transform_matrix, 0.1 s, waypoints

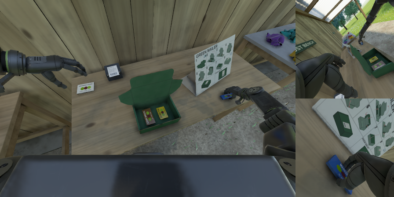R 543 -588 840, 11 -24 -97, 95 32 2, 30, tips 13 17 104, 17 61 105, 3 60 106, -11 56 103, -23 57 92. L 379 267 1192, 15 -25 -96, -48 83 -29, 74, tips 13 4 104, 18 -83 106, 3 -83 105, -11 -83 102, -23 -82 89. Base. Head 0 58. Camera 122 0 1475, 53 0 -85, 0 -100 0
right matrix: -0.307 0.946 0.106 0.543 0.915 0.324 -0.239 -0.588 -0.261 0.024 -0.965 0.840; gripper: 0.030; thumb: 0.013 0.017 0.104; index: 0.017 0.061 0.105; middle: 0.003 0.060 0.106; ring: -0.011 0.056 0.103; little: -0.023 0.057 0.092
left matrix: -0.867 -0.477 0.145 0.379 -0.499 0.830 -0.251 0.267 -0.001 -0.290 -0.957 1.192; gripper: 0.074; thumb: 0.013 0.004 0.104; index: 0.018 -0.083 0.106; middle: 0.003 -0.083 0.105; ring: -0.011 -0.083 0.102; little: -0.023 -0.082 0.089
base: 0.000 0.000 0.000
head: 0.000 1.011

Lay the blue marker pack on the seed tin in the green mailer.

right matrix: -0.307 0.946 0.107 0.540 0.916 0.324 -0.237 -0.581 -0.259 0.025 -0.966 0.929; gripper: 0.016; thumb: 0.012 0.026 0.103; index: 0.017 0.058 0.105; middle: 0.003 0.054 0.104; ring: -0.011 0.055 0.102
left matrix: -0.869 -0.474 0.142 0.379 -0.495 0.832 -0.250 0.266 0.000 -0.288 -0.958 1.193; gripper: 0.075; middle: 0.004 -0.083 0.105
base: 0.000 0.001 0.000
head: -0.002 1.010
